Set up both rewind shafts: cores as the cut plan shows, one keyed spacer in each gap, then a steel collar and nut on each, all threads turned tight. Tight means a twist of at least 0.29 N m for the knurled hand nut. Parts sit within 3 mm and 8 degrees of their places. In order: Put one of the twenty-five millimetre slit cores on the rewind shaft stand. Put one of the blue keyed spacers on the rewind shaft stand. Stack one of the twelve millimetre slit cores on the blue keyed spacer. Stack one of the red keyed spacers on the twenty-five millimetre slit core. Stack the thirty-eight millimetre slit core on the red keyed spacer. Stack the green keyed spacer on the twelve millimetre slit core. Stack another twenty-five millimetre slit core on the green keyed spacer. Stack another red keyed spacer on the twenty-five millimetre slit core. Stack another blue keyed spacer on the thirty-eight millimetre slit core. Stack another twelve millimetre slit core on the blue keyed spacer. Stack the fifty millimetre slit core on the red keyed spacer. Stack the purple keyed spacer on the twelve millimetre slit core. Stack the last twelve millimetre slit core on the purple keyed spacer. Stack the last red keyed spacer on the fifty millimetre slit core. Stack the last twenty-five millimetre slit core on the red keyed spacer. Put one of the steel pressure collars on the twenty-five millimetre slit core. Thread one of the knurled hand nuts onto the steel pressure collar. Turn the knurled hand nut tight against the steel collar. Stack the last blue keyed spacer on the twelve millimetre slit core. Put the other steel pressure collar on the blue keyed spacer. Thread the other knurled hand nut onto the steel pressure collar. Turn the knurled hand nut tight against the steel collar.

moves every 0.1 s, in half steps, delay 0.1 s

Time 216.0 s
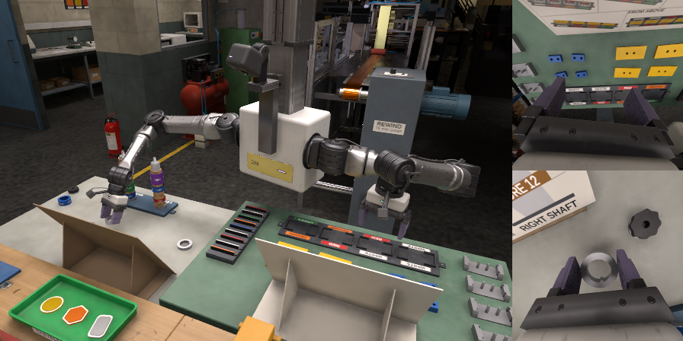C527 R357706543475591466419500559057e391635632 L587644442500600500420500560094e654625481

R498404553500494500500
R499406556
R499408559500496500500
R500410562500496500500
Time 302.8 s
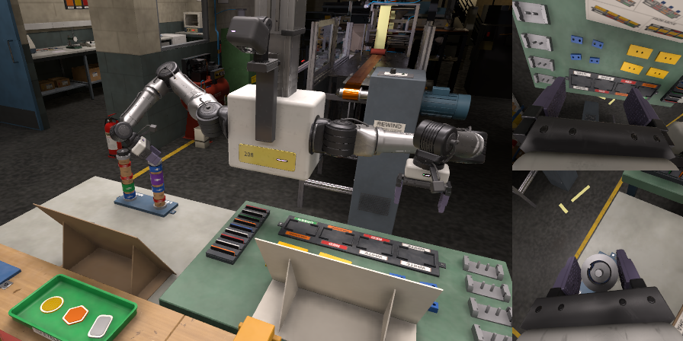C527 R400660587568571518526500403057e410583633 L607624441500600500408500538094e662604495

hold
hold
hold
hold
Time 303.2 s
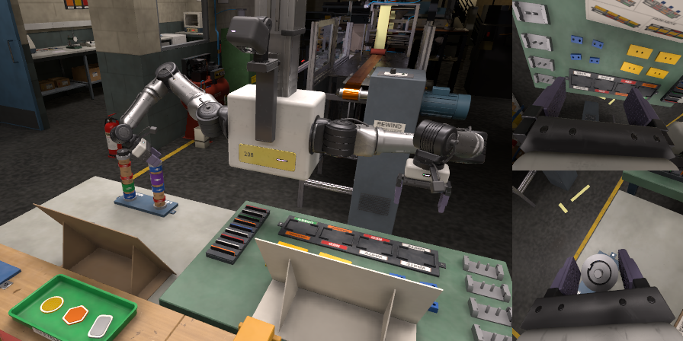C527 R400661587568571518526500403067e409583632 L607624441500600500408500538094e662604495

hold
hold
hold
R471484492
R442468485e478510486
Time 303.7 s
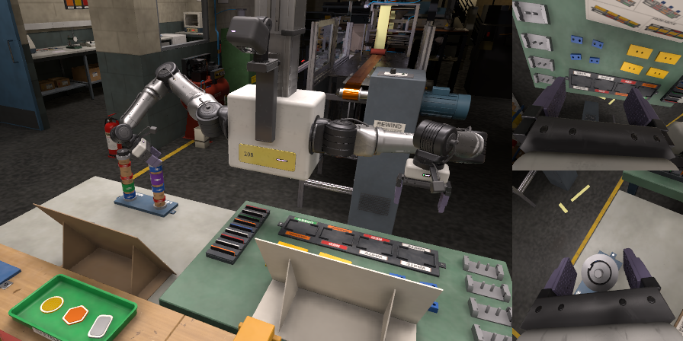C527 R399661587568571518526500403076e409583632 L607624441500600500408500538094e662604495

R416456473500504503500e470514483
R410452464499510509500
R419458448497526520500
R434468435496542532500
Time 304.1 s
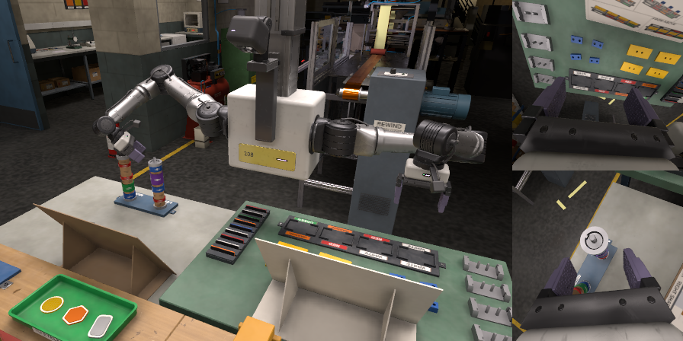C527 R383652580566574514521500402076e404585629 L607624441500600500408500538094e662604495

R447474427498552540500
R451474425501554543500e503498502
R451472422505556544500e496496495
R447470420508556543500e486492485
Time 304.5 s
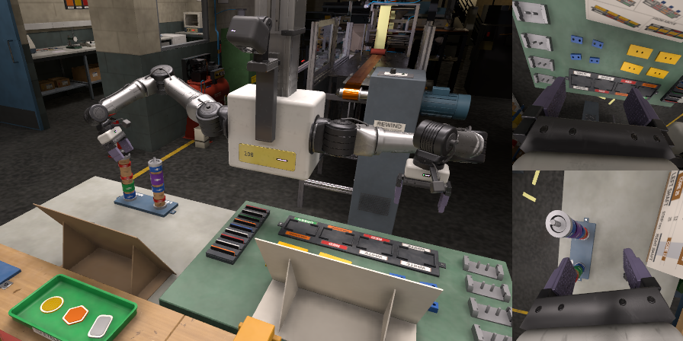C527 R371646566545589494485501401076e403585628 L607624441500600500408500538094e662604495

R447474420512554541500e474488474
R448478422515552538500e463490463
R457488434515544531500
R466496448511532523500
